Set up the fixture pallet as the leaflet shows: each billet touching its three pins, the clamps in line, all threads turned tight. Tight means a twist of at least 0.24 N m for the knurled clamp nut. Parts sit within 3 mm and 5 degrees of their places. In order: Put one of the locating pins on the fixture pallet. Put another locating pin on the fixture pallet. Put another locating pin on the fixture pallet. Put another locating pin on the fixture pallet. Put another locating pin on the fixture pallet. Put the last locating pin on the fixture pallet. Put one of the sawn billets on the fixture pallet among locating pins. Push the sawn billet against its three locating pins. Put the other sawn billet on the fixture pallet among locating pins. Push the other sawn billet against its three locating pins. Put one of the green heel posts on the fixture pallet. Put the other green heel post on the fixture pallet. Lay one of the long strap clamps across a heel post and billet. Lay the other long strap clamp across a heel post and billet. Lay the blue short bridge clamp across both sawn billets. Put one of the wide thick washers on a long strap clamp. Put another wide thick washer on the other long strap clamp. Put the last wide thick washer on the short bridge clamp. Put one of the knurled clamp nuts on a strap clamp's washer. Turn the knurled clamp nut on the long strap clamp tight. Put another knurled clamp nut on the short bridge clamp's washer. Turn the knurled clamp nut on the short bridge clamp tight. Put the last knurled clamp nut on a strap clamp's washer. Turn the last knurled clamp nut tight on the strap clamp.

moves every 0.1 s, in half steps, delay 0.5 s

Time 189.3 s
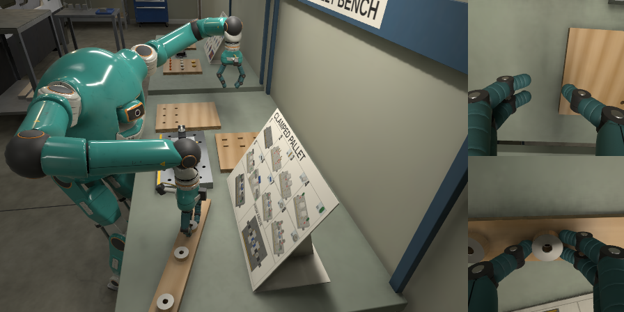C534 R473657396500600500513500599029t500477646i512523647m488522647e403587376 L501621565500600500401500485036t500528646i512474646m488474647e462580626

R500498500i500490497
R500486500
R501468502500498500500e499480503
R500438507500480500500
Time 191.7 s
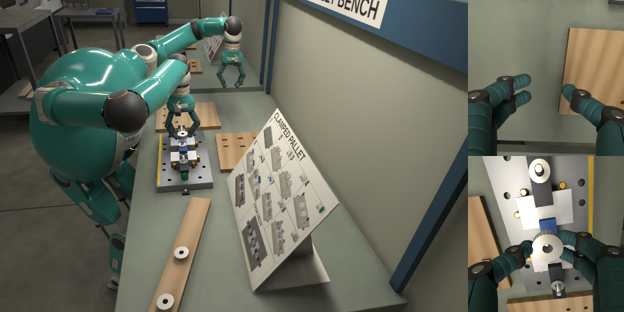C534 R459634484500600499402500482027t500478645i512522646m488522646e445578412 L501621565500600500401500485036t500528646i512474646m488474647e462580626

R498502513
hold
R500500500503500501500
R500498500
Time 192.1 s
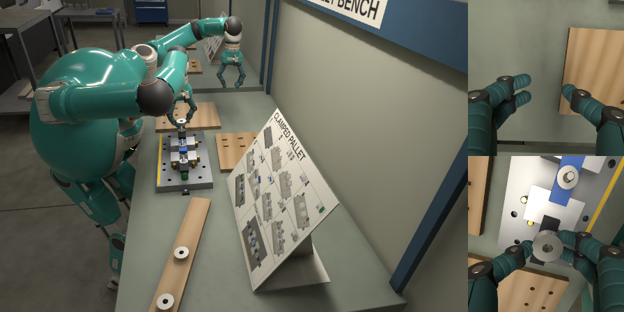C534 R455634504500600499415500447027t500478645i512522646m488522646e452579428 L501621565500600500401500485036t500528646i512474646m488474647e462581626

hold
R500500500
R500504500
R498508501
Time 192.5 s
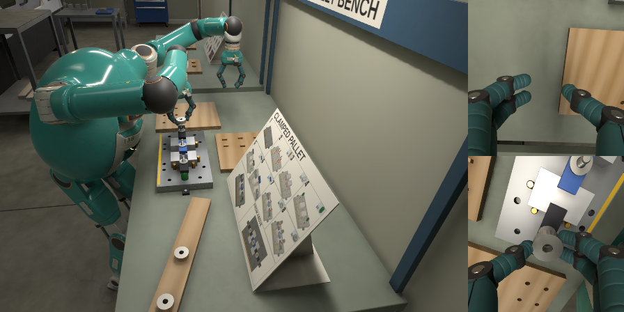C534 R455635507500600499419500442027t500478645i512522646m488522646e454579434 L501621565500600500401500485036t500528646i512474646m488474647e462580626

R498512501
R498512504
R499510503
R500510500
R500510500
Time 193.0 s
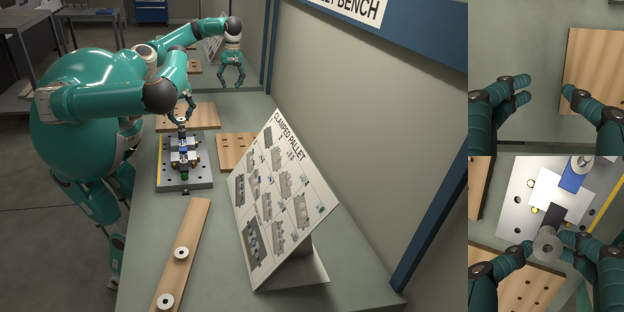C534 R455635507500600500419500441027t500478645i512522646m488522646e454580433 L501621565500600500401500485036t500528646i512474646m488474647e462580626

R500510500
R500510500
R500510500
R500510500
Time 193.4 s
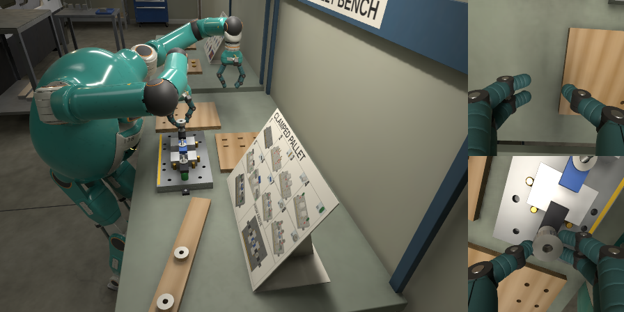C534 R454637508500600500419500441027t500478645i512522646m488522646e455581434 L501621565500600500401500485036t500528646i512474646m488474647e462580626

R500510500
R500508500
hold
R500500500
